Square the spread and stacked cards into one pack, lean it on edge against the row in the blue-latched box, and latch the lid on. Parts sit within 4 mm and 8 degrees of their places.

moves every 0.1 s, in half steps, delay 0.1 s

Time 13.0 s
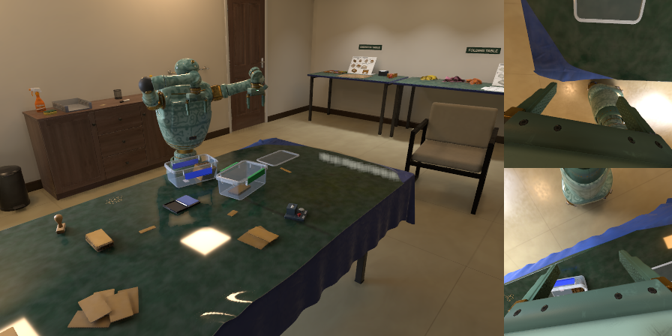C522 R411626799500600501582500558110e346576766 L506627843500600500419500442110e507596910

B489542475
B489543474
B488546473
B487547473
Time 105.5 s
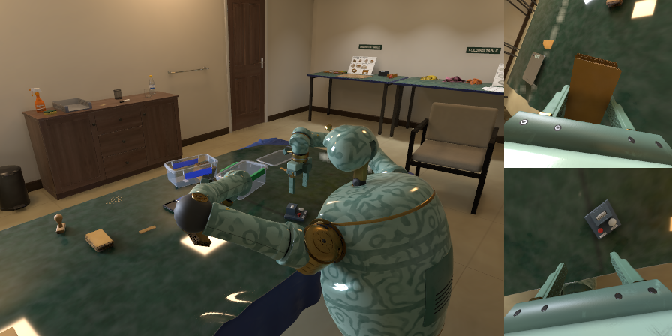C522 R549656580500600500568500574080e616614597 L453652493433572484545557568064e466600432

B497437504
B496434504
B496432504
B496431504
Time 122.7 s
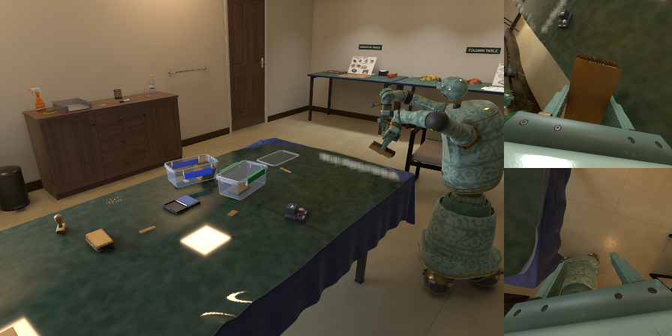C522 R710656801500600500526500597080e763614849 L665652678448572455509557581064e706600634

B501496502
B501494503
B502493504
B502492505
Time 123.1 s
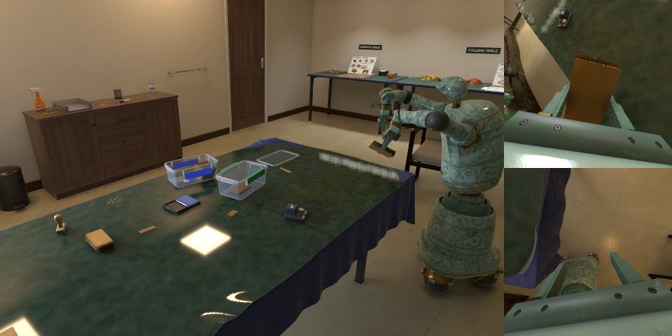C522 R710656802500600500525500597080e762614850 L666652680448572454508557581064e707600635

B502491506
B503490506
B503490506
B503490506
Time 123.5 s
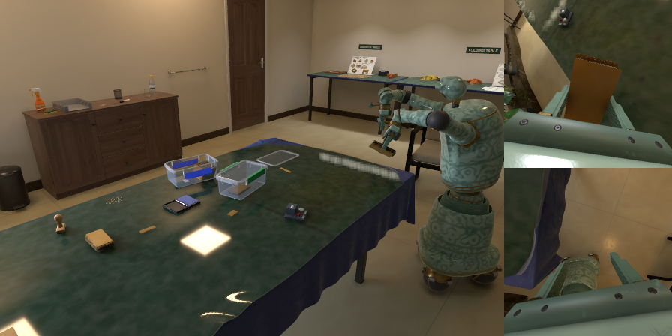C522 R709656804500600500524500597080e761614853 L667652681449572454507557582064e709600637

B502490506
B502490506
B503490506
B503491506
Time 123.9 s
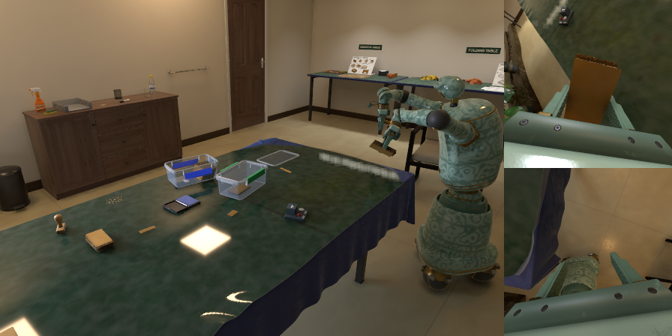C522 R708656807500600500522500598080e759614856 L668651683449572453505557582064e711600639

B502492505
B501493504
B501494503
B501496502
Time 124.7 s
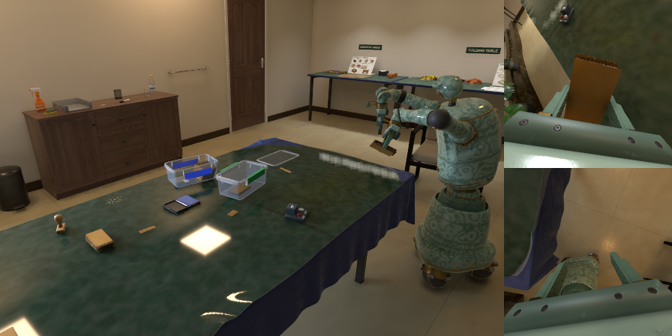C522 R707656809500600500520500598080e756614860 L669652684450572452504557582064e713600642

B501497502
B501495503
B501494503
B502493504
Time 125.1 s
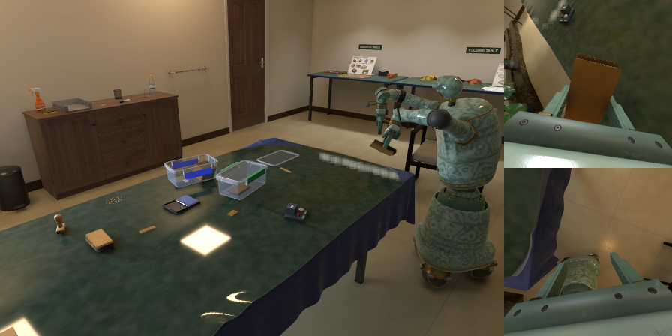C522 R706656810500600500520500598080e756614861 L669652685451572451503557582064e713600643

B502492505
B502491506
B503490506
B503489506
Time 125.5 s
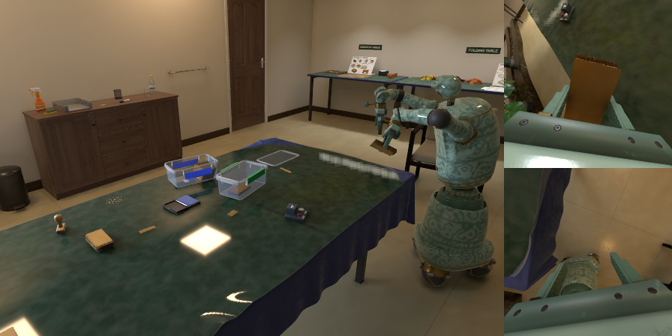C522 R705656812500600500518500598080e754614864 L670652686451572451502557582064e714600644

B503489506
B503490506
B502490506
B502490506
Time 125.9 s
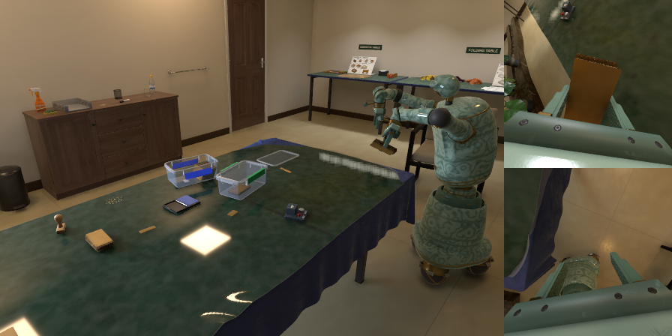C522 R704656814500600500516500599080e752614867 L671652688452572450501557582064e716600647

B502491505
B502492505
B502493504
B502495504
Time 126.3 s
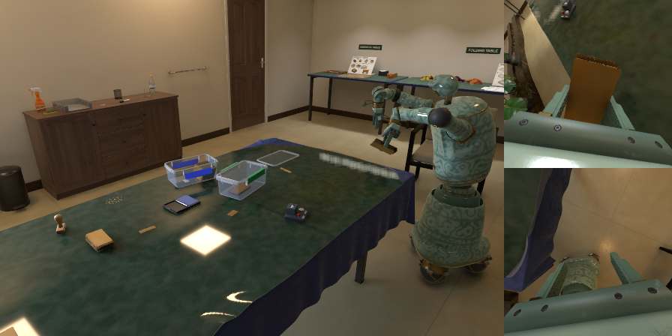C522 R703656816500600500515500599080e750614870 L672652690453572449499557582064e718600650

B501496503
B501497502
hold
hold
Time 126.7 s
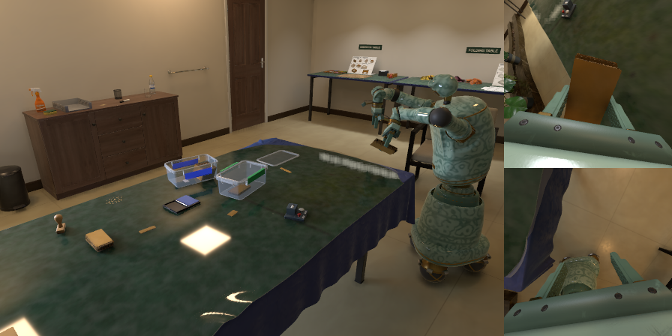C522 R702656817500600500514500599080e748614871 L672652690453572449499557582064e718600651

B500499500
hold
B500498501
B501498502
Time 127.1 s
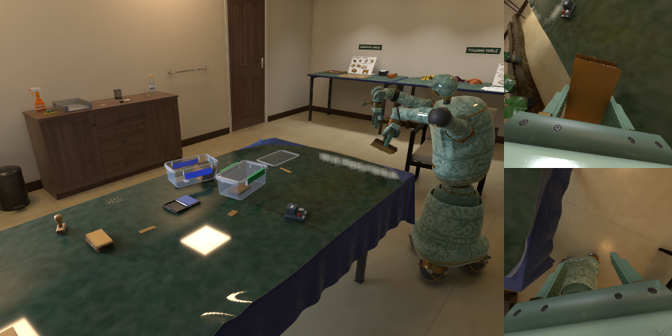C522 R702656817500600500514500599080e748614871 L672652691453572449499557582064e718600651

B501497502
B501497502
B501496502
B501496502
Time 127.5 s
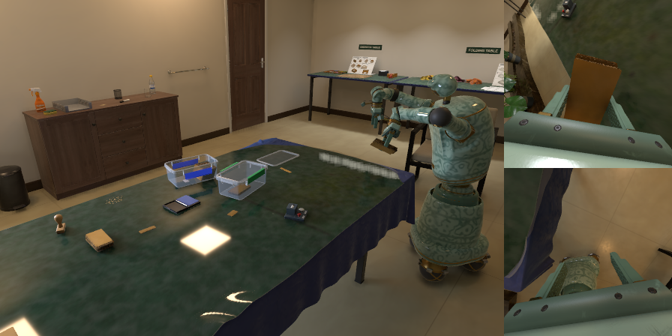C522 R701656818500600500513500599080e748614872 L672652691454572448498557582064e719600651

B501495503
B501495503
B501494504
B502494504
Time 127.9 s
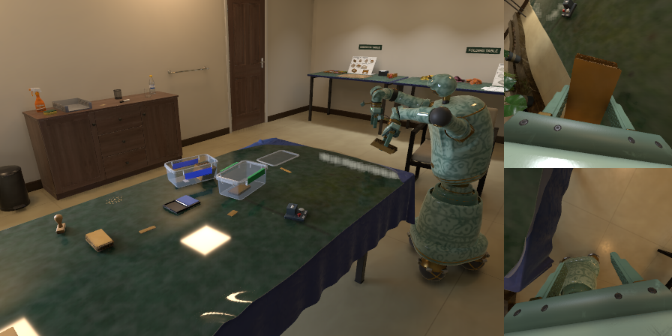C522 R701656819500600500513500599080e747614874 L673652692454572448498557582064e719600653

B502493504
B502492504
B502492505
B502492505
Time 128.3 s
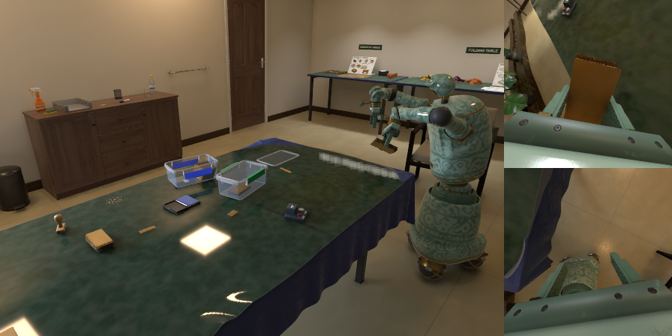C522 R700656821500600500511500599080e745614876 L673652693455572447497557582064e721600655

B502492505
B502491505
B503490506
B503490506
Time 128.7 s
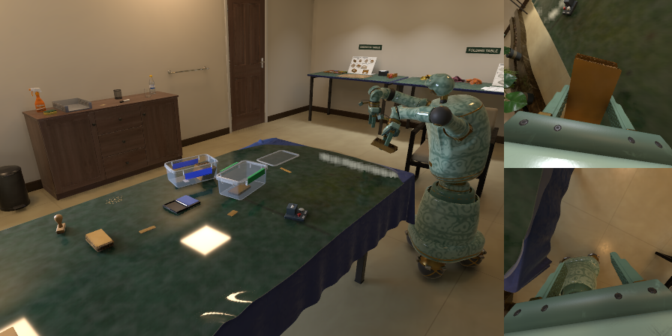C522 R699656823500600500510500600080e743614878 L674652695456572447495557582064e722600657

B503490506
B503489507
B503488507
B503488507
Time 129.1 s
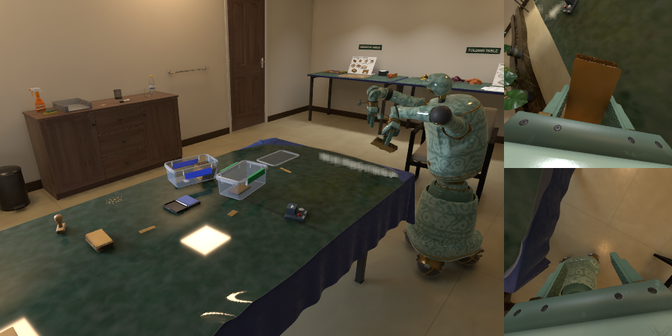C522 R697656825500600500508500600080e740614881 L675652697457572446494557582064e723600659

B503488507
B503487508
B503487508
B504487508
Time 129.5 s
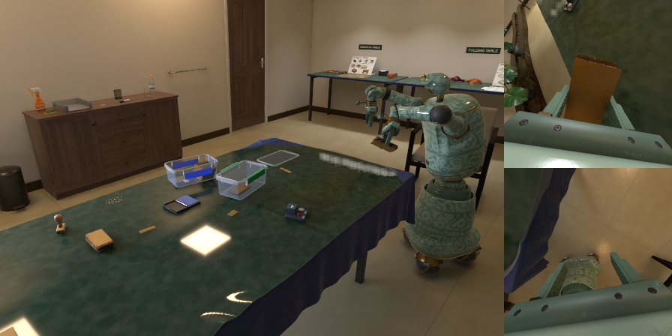C522 R695656828500600500506500600080e737614885 L676652699458572445492557581064e725600663

B504486508
B504486509
B503486509
B503485509
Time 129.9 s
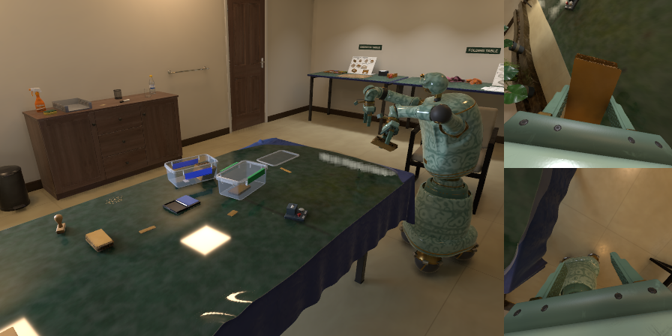C522 R693656831500600500503500600080e734614889 L677652701459572444490557581064e727600666

B504485509
B504485509
B504484509
B504484509
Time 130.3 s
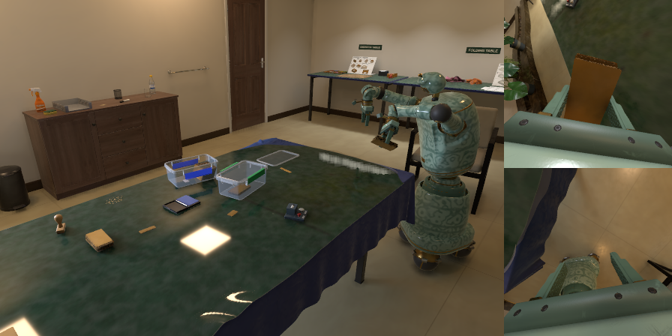C522 R690656834500600500501500600080e730614893 L678652704461572443488557581064e729600670

B505484510
B505484510
B504483510
B504483510
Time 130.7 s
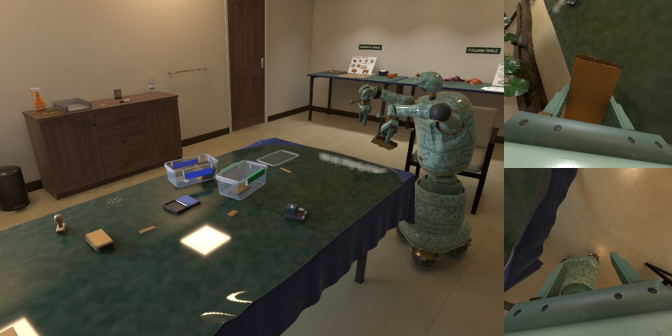C522 R687656837500600500498500600080e725614897 L678652707462572442485557581064e731600675

B504483510
B505483510
B505483510
B504483510
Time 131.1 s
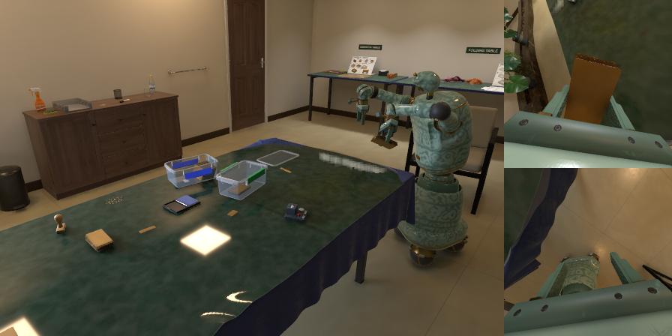C522 R685656841500600500495500600080e720614902 L680652710464572441483557580064e733600680

B504482511
B505482511
B505482511
B505483511
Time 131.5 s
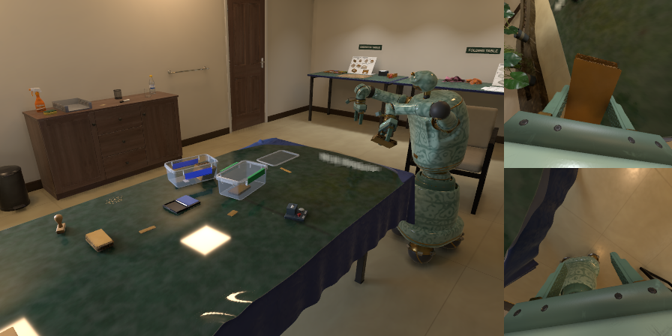C522 R682656844500600500492500600080e715614907 L680652714466572440481557580064e734600685

B505482511
B504482510
B504482510
B505482511
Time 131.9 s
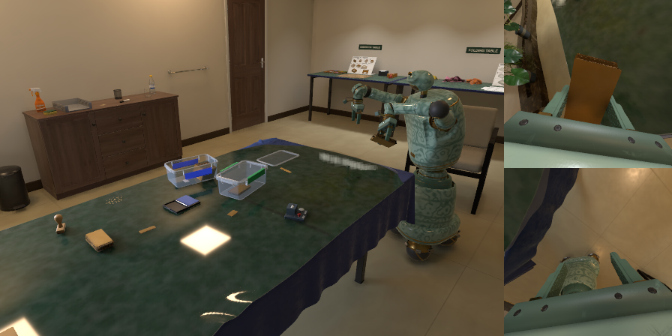C522 R678656847500600500489500599080e710614911 L681652717468572439478557579064e736600690

B505483511
B505482511
B505482511
B505482511
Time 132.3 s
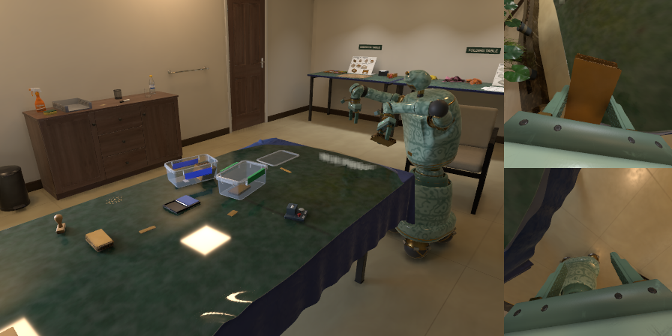C522 R675656850500600500485500599080e705614915 L682652720470572438476557578064e738600695

B504482510
B504483510
B505483511
B505483511
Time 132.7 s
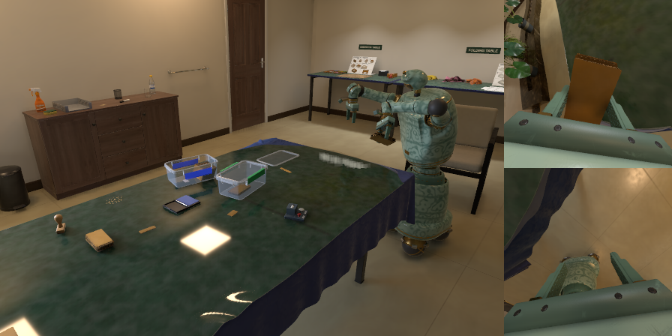C522 R671656854500600500482500598080e699614919 L683651724472572437473557577064e739600700

B505482510
B504482510
B504483510
B505483510
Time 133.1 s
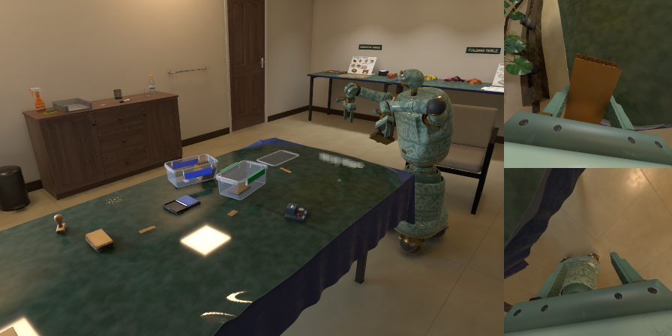C522 R667656857500600500479500598080e692614924 L683652728474572436470557576064e740600707

B505484510
B504484510
B504484510
B504484510
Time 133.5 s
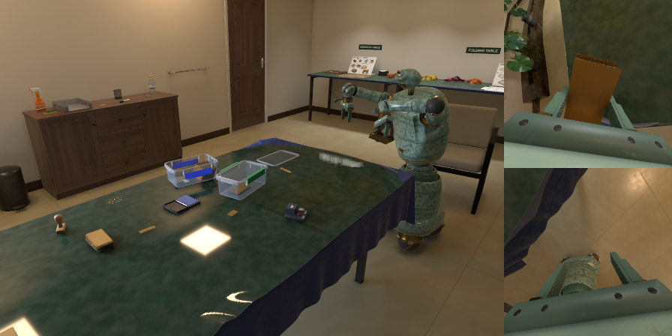C522 R664656859500600500476500597080e688614926 L683652731476572435469557576064e741600710

B504484510
B504484509
B504485509
B504485509
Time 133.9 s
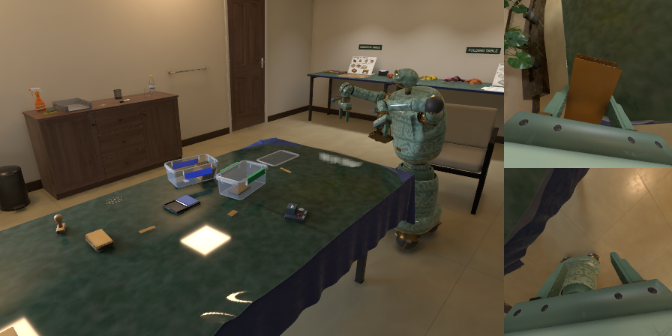C522 R661656862500600500474500596080e683614930 L684652734478572434466557575064e742600715

B504485509
B504486508
B504486508
B504487508
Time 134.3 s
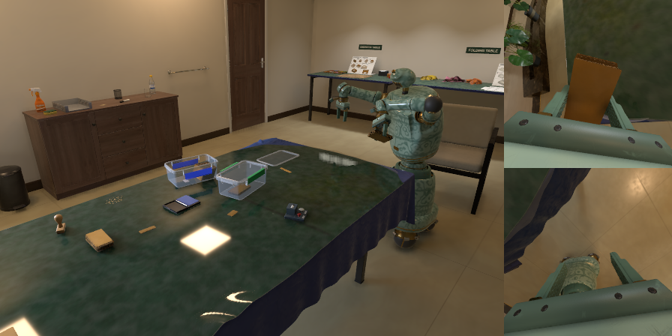C522 R658656864500600500471500596080e678614932 L684652737479572434465557574064e742600719

B503487508
B503487508
B503487508
B503488508
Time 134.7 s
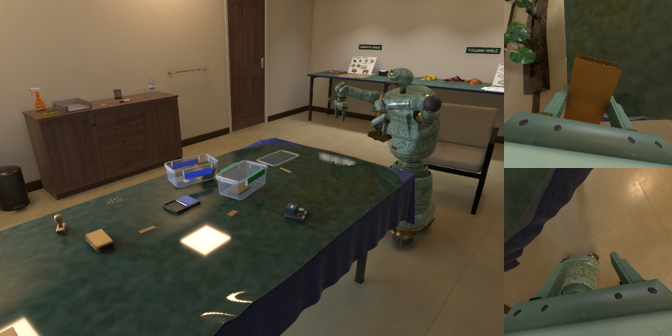C522 R655656866500600500469500595080e673614935 L684652739481572433463557573064e743600723

B503488507
B503488507
B503489507
B503490506
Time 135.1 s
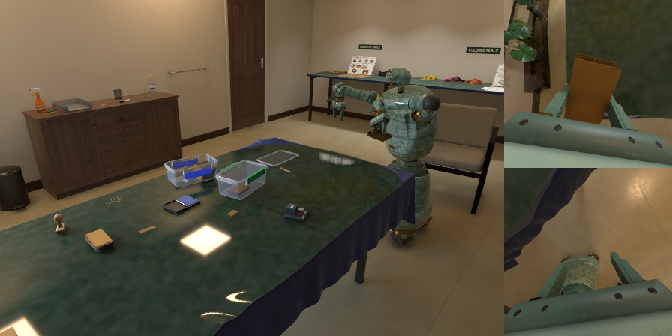C522 R652656868500600500467500594080e669614937 L684652741482572433461557572064e743600727

B503490506
B503490506
B502491505
B502491505
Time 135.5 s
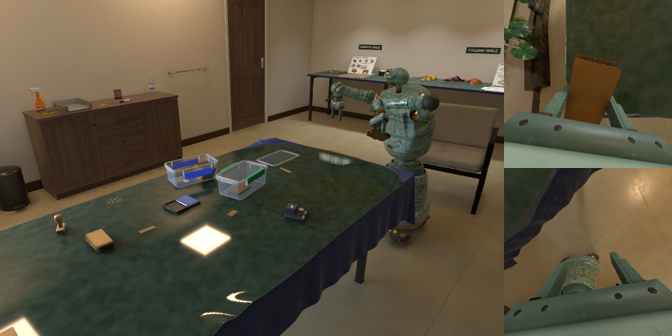C522 R650656869500600500465500594080e665614939 L684652744484572433460557571064e743600731

B502492505
B502492505
B502493504
B502493504
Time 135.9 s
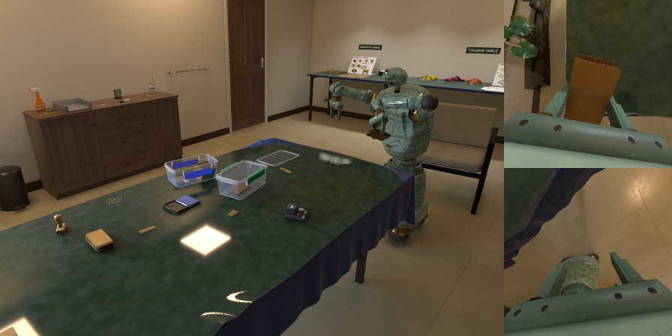C522 R648656870500600500464500593080e662614940 L684652745484572433459557571064e744600733

B502494504
B501494504
B501495503
B501495503
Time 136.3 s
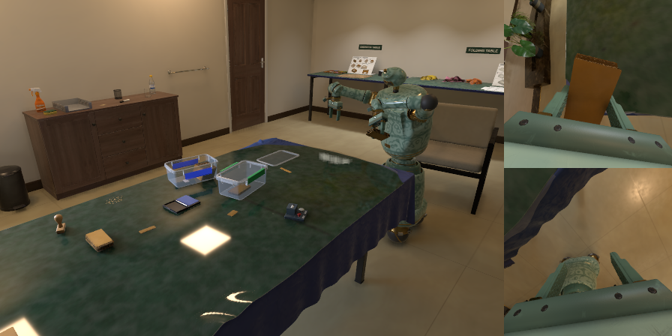C522 R647656871500600500463500593080e660614941 L684652746485572432458557570064e744600734

B501496502
B501496502
B501497502
B501497502
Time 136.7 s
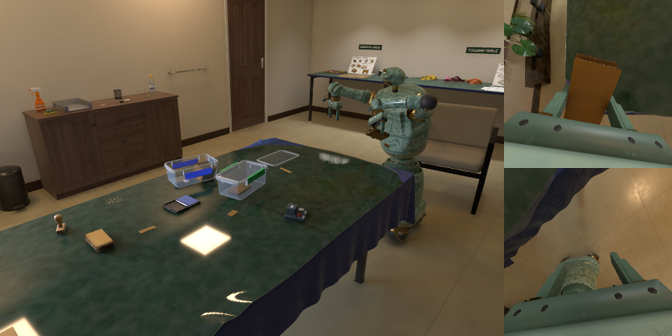C522 R646656871500600500462500593080e659614942 L684652747486572432458557570064e744600736

hold
B500499501
B500499501
hold
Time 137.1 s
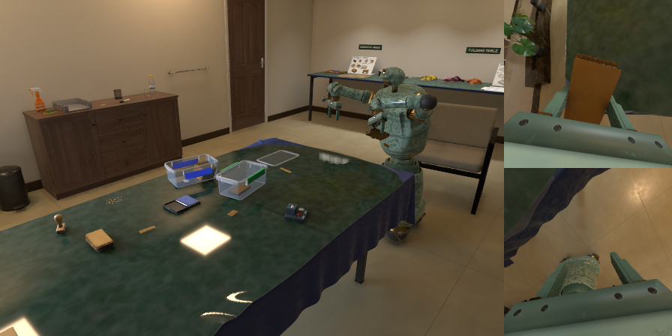C522 R645656872500600500462500592080e658614942 L684652747486572432457557570064e744600736

hold
B501498500
B501497502
B501496503
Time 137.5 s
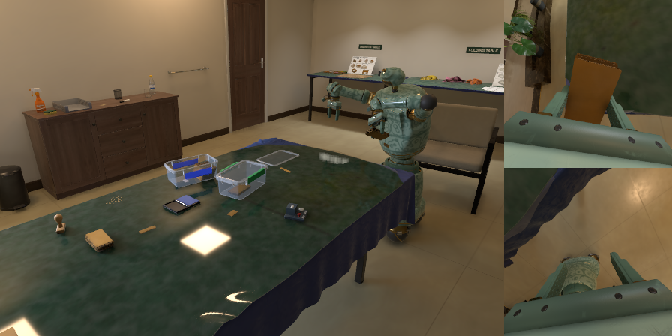C522 R645656872500600500462500592080e657614942 L683652747486572432457557570064e744600737

B501494503
B502493504
B502492505
B502491506
